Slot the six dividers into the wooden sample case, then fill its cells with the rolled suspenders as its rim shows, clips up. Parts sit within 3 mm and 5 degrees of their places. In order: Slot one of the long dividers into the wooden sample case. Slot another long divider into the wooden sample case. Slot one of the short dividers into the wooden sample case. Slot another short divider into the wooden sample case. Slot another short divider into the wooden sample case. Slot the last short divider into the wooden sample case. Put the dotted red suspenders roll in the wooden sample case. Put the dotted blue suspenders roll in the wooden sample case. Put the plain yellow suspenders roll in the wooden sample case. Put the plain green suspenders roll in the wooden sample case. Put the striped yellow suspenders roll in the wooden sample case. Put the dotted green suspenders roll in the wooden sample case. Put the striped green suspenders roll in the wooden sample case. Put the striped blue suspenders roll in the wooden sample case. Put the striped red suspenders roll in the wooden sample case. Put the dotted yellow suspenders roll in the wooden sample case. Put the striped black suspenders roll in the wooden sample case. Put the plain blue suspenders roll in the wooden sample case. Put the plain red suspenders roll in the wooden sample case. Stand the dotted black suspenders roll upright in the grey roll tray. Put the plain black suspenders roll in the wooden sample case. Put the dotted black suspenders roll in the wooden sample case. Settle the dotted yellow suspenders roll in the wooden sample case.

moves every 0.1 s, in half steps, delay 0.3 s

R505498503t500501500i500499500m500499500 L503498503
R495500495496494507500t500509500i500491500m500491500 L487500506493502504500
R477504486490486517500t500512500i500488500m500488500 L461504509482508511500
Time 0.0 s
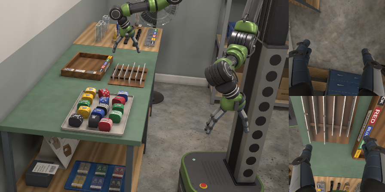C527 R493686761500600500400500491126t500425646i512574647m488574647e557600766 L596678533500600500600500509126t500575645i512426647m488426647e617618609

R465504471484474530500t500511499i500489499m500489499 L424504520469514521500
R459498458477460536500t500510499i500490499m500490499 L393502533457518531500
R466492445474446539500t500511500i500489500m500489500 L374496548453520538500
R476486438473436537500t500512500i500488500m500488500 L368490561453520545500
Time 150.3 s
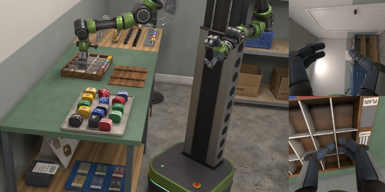C527 R433704741500599489486489402011t500485645i512514647m488514646e513626745 L582631613431484429497598480056t500537635i512465635m488464636e675621724

R563484365504396501500
R562492368503392503500i500501500
R557496378503390503500
R554498385501390504500
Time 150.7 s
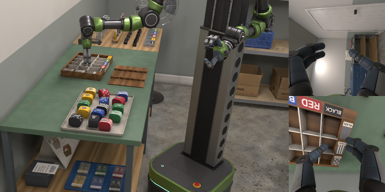C527 R441696724504600492525491403044t500469645i512530647m488530646e522630742 L582631613431484429497598480056t500537635i512465635m488464636e675621724

R553498387501390504500
R555500387499390504500
R556498384499390504500
R557498380497390505500
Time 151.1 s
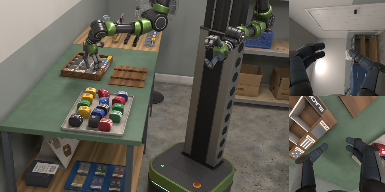C527 R450695703506600497578494438045t500468645i512531647m488531646e533633739 L582631613431484429497598480056t500537635i512465635m488464636e675621724

R561500370497390505500
R563504365497392505500
R561508370497408505500
R554510385497428503500
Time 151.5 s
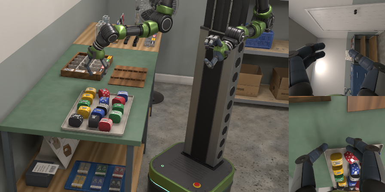C527 R459695683504600501600496498045t500468645i512531647m488531646e539635738 L582631613431484429497598480056t500537635i512465635m488464636e675621724

R536512423496456501500
R518512462
hold
hold
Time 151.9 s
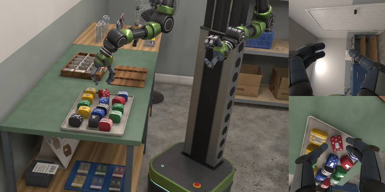C527 R469697662501600502588498548045t500468645i512531647m488531646e541634735 L583631613431484429497598480056t500537635i512465635m488464636e675621724

hold
hold
hold
hold
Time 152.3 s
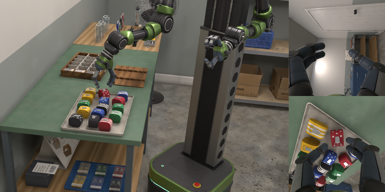C527 R470698659501600501585499553045t500468645i512531647m488531646e540634733 L582631613431484429497598480056t500537635i512465635m488464636e675621724

hold
R502514501
R505530503
R505538503
R502532501
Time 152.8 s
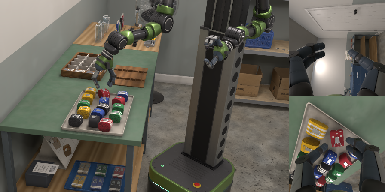C527 R470698659501600501585499553045t500468645i512531647m488531646e540634733 L582631613431484429497598480056t500537635i512465635m488464636e675621724

R501520502
hold
R501502502
hold
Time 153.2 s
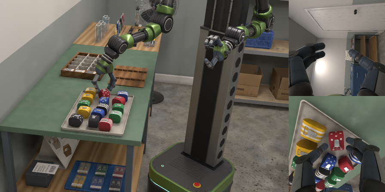C527 R470704659501600501585499553045t500468645i512531647m488531646e540633733 L582631613431484429497598480056t500537635i512465635m488464636e675621724

hold
R502500501t500504500i500495500m500496500
hold
Rt500504500i500495500m500496500
R501500502t500504500i500495500m500496500
Rt500504500i500495500m500496500
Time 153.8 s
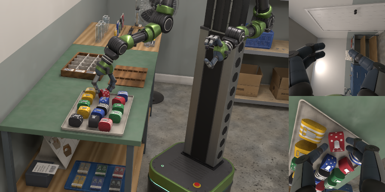C527 R470705659501600501585499553044t500469645i512530647m488530646e540633733 L583631613431484429497598480056t500537635i512465635m488464636e675621724

R501496502t500499501i500499500m500496501
R502478501t500501500i500498499m500499500
R501456502t500506498i500495498m500497499
R502430501t500511497i500493498m500495498
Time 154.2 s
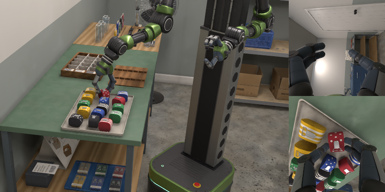C527 R470705659501600501585499553035t500473645i512525647m488526646e540633733 L582631613431484429497598480056t500537635i512465635m488464636e675621724

R498414507500504500500i500493498m500494498
R480420539500520500500i500492498m500493498
R456438579500540500500
R433464621499568498500
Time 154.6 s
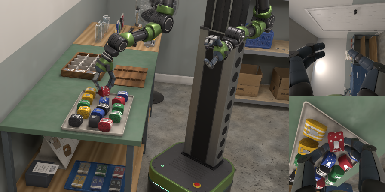C527 R470699659501600501585499553034t500474645i512524646m488525646e540634733 L582631613431484429497598480056t500537635i512465635m488464636e675621724

R419480644500590500500
R416492649500604500500
R419496644502610499500
R421498637502612499500
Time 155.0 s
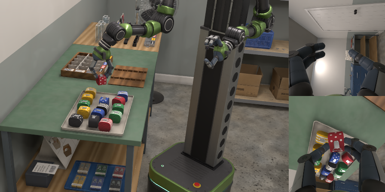C527 R464688669501600500594499535033t500474645i512524646m488525646e541635737 L583631613431484429497598480056t500537635i512465635m488464636e675621724

R424498634502612501500
R427500631502612501500
R427498631502612501500
R424498634502614501500
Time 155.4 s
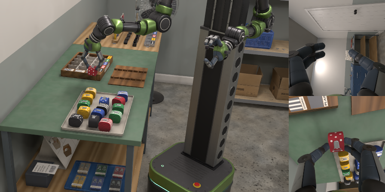C527 R450687694502600499597498474033t500474645i512524646m488525646e537634739 L582631613431484429497598480056t500537635i512465635m488464636e675621724

R421498639502614501500
R417504646502610499500
R414510651502606499500
R424522640502588499500
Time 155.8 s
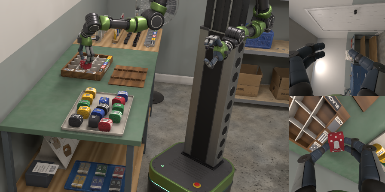C527 R438687716501600498560498420033t500474645i512524646m488525646e526631739 L582631613431484429497598480056t500537635i512465635m488464636e675621724

R438528618502566499500
R463526575502538501500
R483518536501518502500
hold
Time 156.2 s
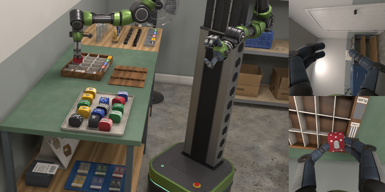C527 R423690741500600498503498400033t500474645i512524646m488525646e507622742 L582631613431484429497598480056t500537635i512465635m488464636e675621724

hold
hold
hold
hold
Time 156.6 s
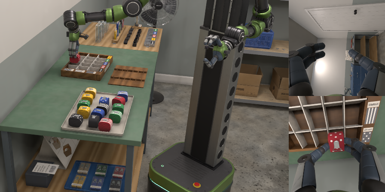C527 R418694750500600498486498401033t500474645i512524646m488525646e499617745 L582631613431484429497598480056t500537635i512465635m488464636e674621724

hold
R502526499500502500500
R501552498
R501556498500502500500
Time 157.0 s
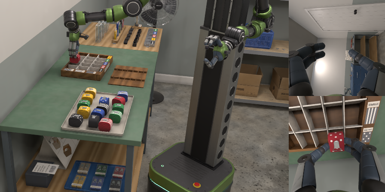C527 R418694750500600499486499401033t500474645i512524646m488525646e499616745 L582631613431484429497598480056t500537635i512465635m488464636e675621724

R502538499
R502518499
hold
R504500501
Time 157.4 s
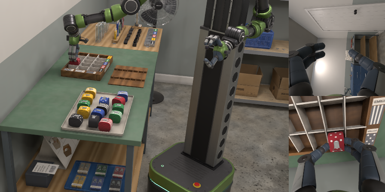C527 R418701750500600499485499401033t500474645i512524646m488525646e495613745 L582631613431484429497598480056t500537635i512465635m488464636e675621724

hold
hold
hold
hold
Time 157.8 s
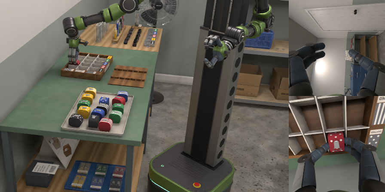C527 R418703750500600499484499401033t500474645i512524646m488525646e493612744 L582631613431484429497598480056t500537635i512465635m488464636e675621724

Rt500505499i500496499m500496499
Rt500499500i500499500m500499500
Rt500498500i500502500m500502500
Rt500498500i500503500m500503500
Rt500498500i500503500m500503500
hold
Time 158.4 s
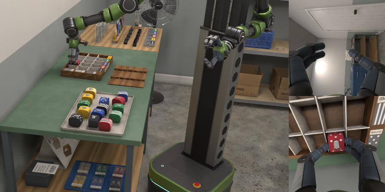C527 R418703750500600499485499401035t500472645i512525647m488525646e494612744 L582631613431484429497598480056t500537635i512465635m488464636e675621724

Ri500502500
Rm500501500
R502494499m500501500
R502488499t500499500i500501500
R504478501
R504468501
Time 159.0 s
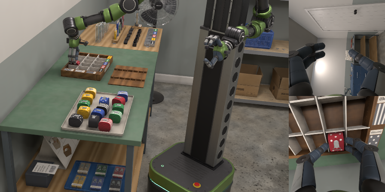C527 R418703750500600499485499401041t500470645i512529647m488528646e494612744 L582631613431484429497598480056t500537635i512465635m488464636e675621724

R511460487500498500500
R522458460500490500500
R541466419500478500500
R560478381500464500500
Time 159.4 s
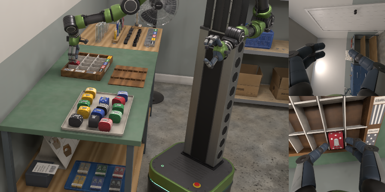C527 R418700750500600499485498401042t500469645i512529647m488529646e495614745 L582631613431484429497598480056t500537635i512465635m488464636e675621724

R575490354500452500500
R581496341500442500500
R584500336500434500500
R584502336500426500500
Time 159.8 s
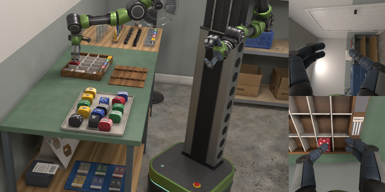C527 R424695736500600499499499400043t500469645i512529647m488529646e505620741 L582631613431484429497598480056t500537635i512465635m488464636e675621724

R584502336500422500500
R582502337498420499500
R582502335498420499500
R582500335498422499500
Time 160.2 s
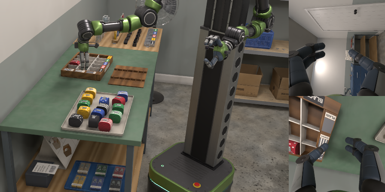C527 R438695708500600500537499407043t500469645i512529647m488529646e518626733 L582631613431484429497598480056t500537635i512465635m488464636e675621724

R584502335498424501500
R582502337498426501500
R582502337498430501500
R582504337498438501500
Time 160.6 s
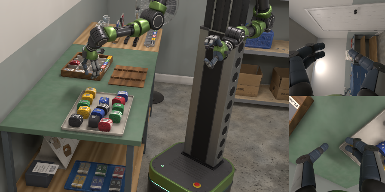C527 R451695679501600500575499434043t500469645i512529647m488529646e527628727 L582631613431484429497598480056t500537635i512465635m488464636e675621724

R577506349500448500500
R566510369500460500500
R548512405498474499500
R526512447498486499500
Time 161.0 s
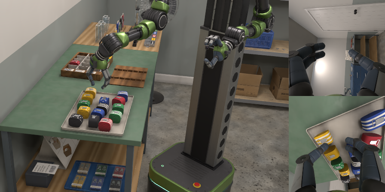C527 R465696651501600500595499469043t500469645i512529647m488529646e530626717 L583631613431484429497598480056t500537635i512465635m488464636e675621724

R511508480
hold
hold
hold
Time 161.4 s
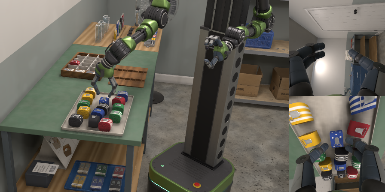C527 R473699636501600501599499483043t500469645i512529647m488529646e531620706 L583631613431484429497598481056t500537635i512465635m488464636e675621724

R501500502
R501500502
R501502502
R499512502500498500500
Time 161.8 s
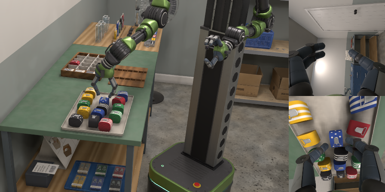C527 R473699636501600500599499484043t500469645i512529647m488529646e530620705 L583631613431484429497598480056t500537635i512465635m488464636e675620724

R499524504
R499530504
R501528504
R501518502
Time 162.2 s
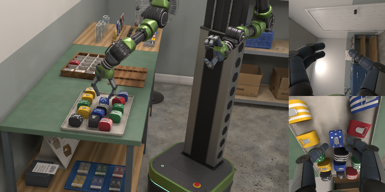C527 R473700636501600500599499484043t500469645i512529647m488529646e530619705 L583631613431484429497598480056t500537635i512465635m488464636e675620724

hold
R501502502
hold
hold
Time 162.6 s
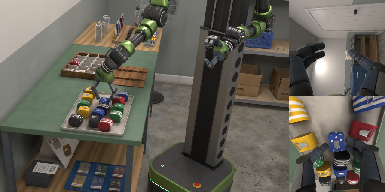C527 R472705636502600500599498485043t500469645i512529647m488529646e529618704 L583631613431484429497598480056t500537635i512465635m488464636e675620724

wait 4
R499498502
hold
hold
hold
Rt500504500i500496500m500496500
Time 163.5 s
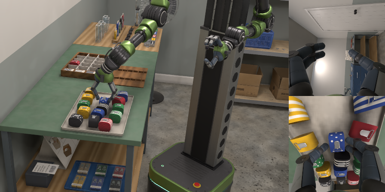C527 R472705636502600500599499485043t500469645i512529647m488529646e529618703 L583631613431484429497598480056t500537635i512465635m488464636e675620724

R502500501i500495500m500495500
Rt500505500i500495500
Rt500504500i500495500m500495500
R501500502t500501500i500499500m500499500
Rt500505499i500497499m500497499
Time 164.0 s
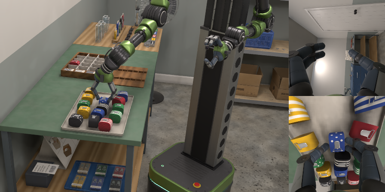C527 R472705636502600500599498484037t500472645i512527647m488526646e529618703 L583631613431484429497598480056t500537635i512465635m488464636e675620724

Rt500509497i500494498m500494498
Rt500510497i500493498m500493498
Rt500510497i500492498m500492498
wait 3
R501496502
R501478502
R501456502
R502428501
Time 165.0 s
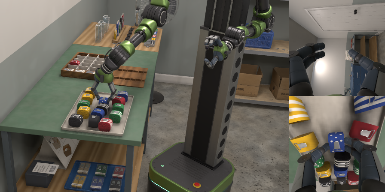C527 R472705636502600500599498485033t500474645i512525646m488525646e529618703 L583631613431484429497598480056t500537635i512465635m488464636e675620724

R500414508
R485420544500508500500
R465438587500520500500
R446464632500534500500
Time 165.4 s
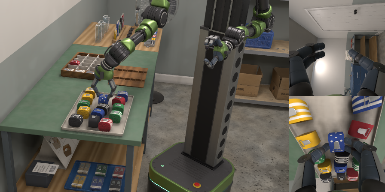C527 R472699636501600500599499484033t500474645i512525646m488525646e530620705 L582631613431484429497598480056t500537635i512465635m488464636e675620724

R434482662500546500500
R428494677500556500500
R427498681500564500500
R427498681500570500500
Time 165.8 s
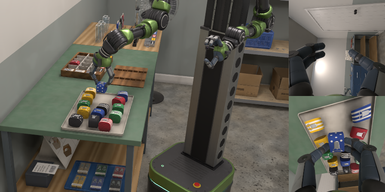C527 R467688647501600500597499475033t500474645i512525646m488525646e532625715 L583631613431484429497598480056t500537635i512465635m488464636e675620724

R427498681502574499500
R427498681502576501500
R427498681502578501500
R427500681502578501500
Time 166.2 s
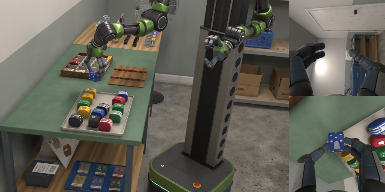C527 R455688677501600498582498443033t500474645i512525646m488525646e531630728 L582631613431484429497598480056t500537635i512465635m488464636e675621724

R425500682502576499500
R425498682502574499500
R425498682502570499500
R428498683502564501500
